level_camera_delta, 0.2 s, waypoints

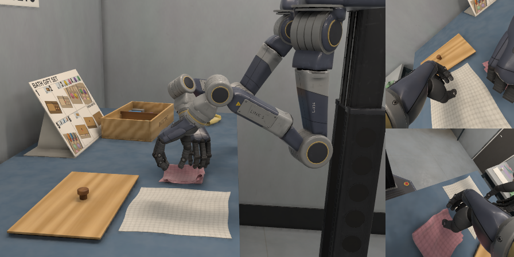R 29 411 1165, 0 100 7, 41 6 -91, 33, tips 15 23 125, 21 71 125, 4 71 125, -13 72 122, -28 74 109. L -44 367 1020, 0 100 5, 100 0 -9, 24, tips 15 -27 124, 21 -66 125, 4 -67 125, -12 -66 122, -27 -69 109. Base. Camera 475, 0 26 97, 100 -2 0

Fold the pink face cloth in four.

R500499503499517500501t500500500i500500500m500500500r500500500l500500500 L500501501500500500499t500500500i500500500m500500500r500500500l500500500 B500501500
